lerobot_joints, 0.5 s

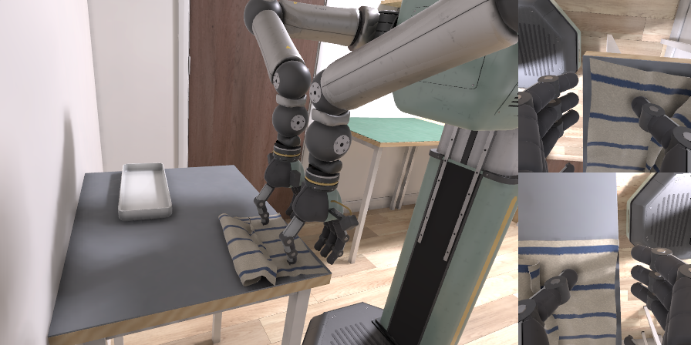R joints 94 18 -119 109 -62 -3 -2, 428 -66 19, -3 1 -100, -100 -1 3, 57, tips 0 -38 145, 23 36 146, 0 36 146, -23 36 146. L joints 94 20 -119 109 -62 -4 -3, 434 82 18, -2 0 -100, 100 1 -2, 56, tips 0 38 145, 23 -35 147, 0 -35 147, -23 -35 147. Torso joints 718. Base. Camera 754 513 380, -38 -85 -36, -92 38 9
{"right_j1.pos": 94.1, "right_j2.pos": 17.9, "right_j3.pos": -118.8, "right_j4.pos": 108.6, "right_j5.pos": -62.3, "right_j6.pos": -3.5, "right_j7.pos": -2.0, "right_grip.pos": 45, "right_thumb_x.pos": 0.0, "right_thumb_y.pos": -38.4, "right_thumb_z.pos": 145.3, "right_index_x.pos": 23.0, "right_index_y.pos": 35.8, "right_index_z.pos": 146.3, "right_middle_x.pos": 0.0, "right_middle_y.pos": 35.9, "right_middle_z.pos": 146.5, "right_ring_x.pos": -23.0, "right_ring_y.pos": 36.1, "right_ring_z.pos": 146.3, "left_j1.pos": 94.4, "left_j2.pos": 20.1, "left_j3.pos": -119.3, "left_j4.pos": 108.8, "left_j5.pos": -62.2, "left_j6.pos": -3.7, "left_j7.pos": -3.2, "left_grip.pos": 44, "left_thumb_x.pos": 0.0, "left_thumb_y.pos": 38.4, "left_thumb_z.pos": 145.4, "left_index_x.pos": 23.0, "left_index_y.pos": -35.4, "left_index_z.pos": 146.6, "left_middle_x.pos": 0.0, "left_middle_y.pos": -35.4, "left_middle_z.pos": 146.7, "left_ring_x.pos": -23.0, "left_ring_y.pos": -35.3, "left_ring_z.pos": 146.9, "t1.pos": 717.7, "forward.pos": 0.0, "left.pos": 0.0, "turn_left.pos": 0.0}

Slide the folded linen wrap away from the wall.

{"right_j1.pos": 90.8, "right_j2.pos": 17.6, "right_j3.pos": -124.2, "right_j4.pos": 122.6, "right_j5.pos": -59.9, "right_j6.pos": -35.2, "right_j7.pos": 10.4, "right_grip.pos": 43, "right_thumb_x.pos": 0.0, "right_thumb_y.pos": -36.6, "right_thumb_z.pos": 145.6, "right_index_x.pos": 23.0, "right_index_y.pos": 35.2, "right_index_z.pos": 146.6, "right_middle_x.pos": 0.0, "right_middle_y.pos": 35.3, "right_middle_z.pos": 146.7, "right_ring_x.pos": -23.0, "right_ring_y.pos": 36.2, "right_ring_z.pos": 146.2, "left_j1.pos": 91.3, "left_j2.pos": 18.3, "left_j3.pos": -125.1, "left_j4.pos": 122.8, "left_j5.pos": -59.8, "left_j6.pos": -35.7, "left_j7.pos": 10.7, "left_grip.pos": 42, "left_thumb_x.pos": 0.0, "left_thumb_y.pos": 35.3, "left_thumb_z.pos": 144.4, "left_index_x.pos": 23.0, "left_index_y.pos": -35.8, "left_index_z.pos": 146.7, "left_middle_x.pos": 0.0, "left_middle_y.pos": -35.8, "left_middle_z.pos": 146.8, "left_ring_x.pos": -23.0, "left_ring_y.pos": -35.6, "left_ring_z.pos": 146.9, "t1.pos": 720.0, "forward.pos": 0.1, "left.pos": -0.1, "turn_left.pos": 0.0}
